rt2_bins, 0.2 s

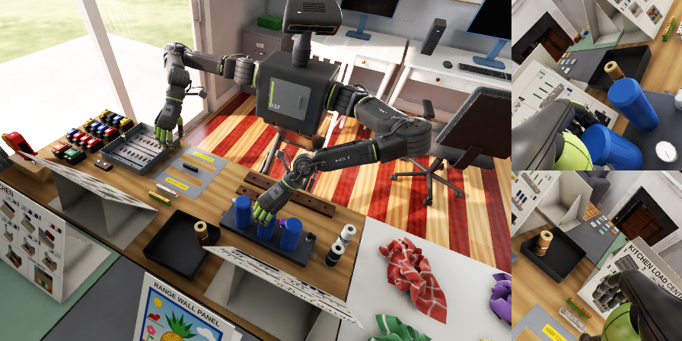R 427 -308 267, 0 -1 -100, 99 13 0, 52, tips 15 14 124, 21 81 126, 4 81 125, -12 81 122, -28 83 109. L 487 109 164, 0 0 -100, -84 53 0, 53, tips 15 -13 124, 21 -81 125, 4 -82 125, -12 -75 121, -27 -77 109. Base. Camera 964 266 891, -63 -28 -72, -45 89 5

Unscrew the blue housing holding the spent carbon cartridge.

0 128 128 128 128 128 128 116 128 128 128 128 128 128 128 128 128 128 128 128 128 128 128 128 128 128 129 129 195 154 128 128 128 128 128 128 128 128 128 128 128 128 128 128 128 128 128 128
